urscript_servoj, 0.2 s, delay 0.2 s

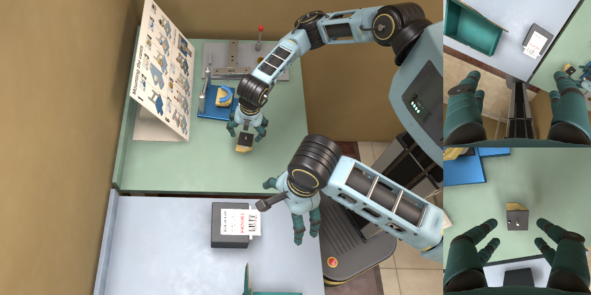R joints 13 50 -24 108 -129 96 68, 417 -311 100, 0 0 -100, -78 62 0, 61, tips 19 -39 131, 19 39 131, -19 38 131, -19 -38 131. L joints 109 13 -94 70 -73 97 -33, 519 32 386, 0 0 -100, 0 -100 0, 112, tips 19 66 131, 19 -66 131, -19 -66 131, -19 66 131. Torso joints 851. Camera 774 197 1139, -22 -42 -88, -90 43 2
servoj([0.2316, 0.8741, -0.4131, 1.8888, -2.2463, 1.6773, 1.1829]) # right
rq_move(116) # right
set_thumb([0.019, -0.039, 0.131]) # right
set_index([0.019, 0.039, 0.131]) # right
set_middle([-0.019, 0.038, 0.131]) # right
set_ring([-0.019, -0.038, 0.131]) # right
servoj([1.8953, 0.2303, -1.6388, 1.2202, -1.2771, 1.6855, -0.5749]) # left
rq_move(0) # left
set_thumb([0.019, 0.066, 0.131]) # left
set_index([0.019, -0.066, 0.131]) # left
set_middle([-0.019, -0.066, 0.131]) # left
set_ring([-0.019, 0.066, 0.131]) # left
set_torso([0.851])

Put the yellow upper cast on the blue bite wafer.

servoj([0.1970, 0.8440, -0.4600, 1.8123, -2.3035, 1.5771, 1.1579]) # right
rq_move(115) # right
set_middle([-0.019, 0.039, 0.131]) # right
set_ring([-0.019, -0.039, 0.131]) # right
